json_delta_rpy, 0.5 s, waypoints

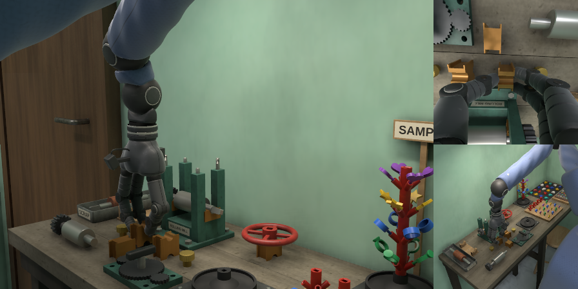R 596 19 865, 0 4 -100, -17 98 4, 21, tips 0 -22 176, 15 21 178, -15 21 178. Camera 226 -844 1172, 53 83 -15, 84 -54 -1

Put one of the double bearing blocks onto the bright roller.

{"arm": {"position": {"x": -0.3, "y": -0.1, "z": 74.8}, "grip": 0.04, "thumb": {"thumb_x": 0.0, "thumb_y": 18.0, "thumb_z": -7.0}, "index": {"index_x": 0.0, "index_y": -15.0, "index_z": -5.0}, "middle": {"middle_x": 0.0, "middle_y": -14.8, "middle_z": -5.8}}}
